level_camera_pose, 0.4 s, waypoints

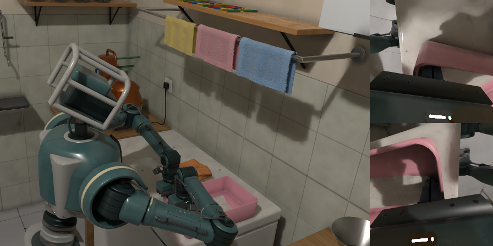R 54 898 1191, -2 99 12, -84 4 -54, 2. L 17 900 1266, 10 99 -9, 85 -4 53, 2. Base. Camera 927, 3 39 92, 100 -8 0
R513725548498599512416504446002 L504725566510599491585496553002 B500500500

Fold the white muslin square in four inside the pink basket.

R514725548497599512416504446000 L504725567509599491585497553000
